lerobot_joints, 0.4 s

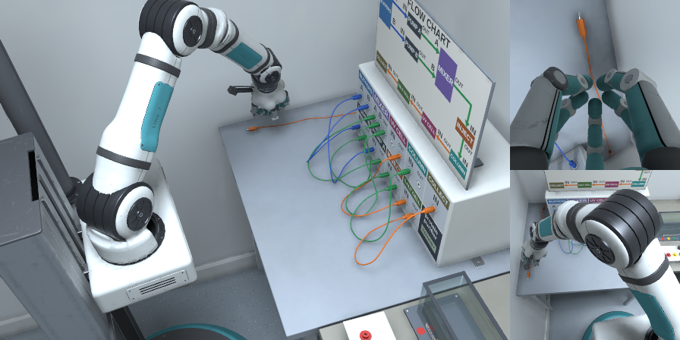R joints -39 41 99 36 23 -7, 522 451 108, 12 40 -91, 96 20 22, 18, tips 0 -18 145, 16 -5 145, 10 13 144, -10 14 145, -16 -5 145. Torso joints 714. Camera 163 -771 1170, 16 68 -72, 94 -33 -10
{"j1.pos": -39.0, "j2.pos": 41.1, "j3.pos": 98.6, "j4.pos": 36.5, "j5.pos": 23.2, "j6.pos": -6.7, "grip.pos": 12, "thumb_x.pos": 0.0, "thumb_y.pos": -17.8, "thumb_z.pos": 145.5, "index_x.pos": 16.0, "index_y.pos": -5.4, "index_z.pos": 144.7, "middle_x.pos": 10.1, "middle_y.pos": 13.4, "middle_z.pos": 144.4, "ring_x.pos": -9.8, "ring_y.pos": 13.7, "ring_z.pos": 144.9, "little_x.pos": -15.6, "little_y.pos": -5.0, "little_z.pos": 144.9, "t1.pos": 714.4}

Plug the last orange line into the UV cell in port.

{"j1.pos": -39.1, "j2.pos": 46.3, "j3.pos": 92.1, "j4.pos": 32.5, "j5.pos": 31.8, "j6.pos": -18.7, "grip.pos": 15, "thumb_x.pos": 0.0, "thumb_y.pos": -20.0, "thumb_z.pos": 146.6, "index_x.pos": 19.1, "index_y.pos": -5.9, "index_z.pos": 147.0, "middle_x.pos": 12.5, "middle_y.pos": 16.6, "middle_z.pos": 146.7, "ring_x.pos": -12.2, "ring_y.pos": 15.9, "ring_z.pos": 147.1, "little_x.pos": -18.5, "little_y.pos": -5.7, "little_z.pos": 147.2, "t1.pos": 714.4}
